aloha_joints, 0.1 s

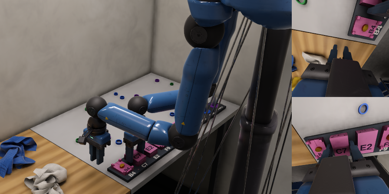R joints -51 3 92 0 -95 71, 314 77 37, 0 0 -100, -34 -94 0, 58. L joints -4 -2 102 0 -101 -106, 425 194 67, 0 0 -100, -94 34 0, 22. Torso joints 767. Base. Camera -97 1286 966, 27 -85 -46, -94 -33 5
[-0.065, -0.030, 1.788, -0.002, -1.755, -1.850, 0.23, -0.897, 0.048, 1.607, -0.002, -1.651, 1.245, 0.61, 0.767, 0.000, 0.000, 0.000]

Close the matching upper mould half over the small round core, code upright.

[-0.064, -0.029, 1.786, -0.001, -1.754, -1.851, 0.23, -0.896, 0.048, 1.635, -0.002, -1.679, 1.245, 0.61, 0.767, 0.000, 0.000, 0.000]
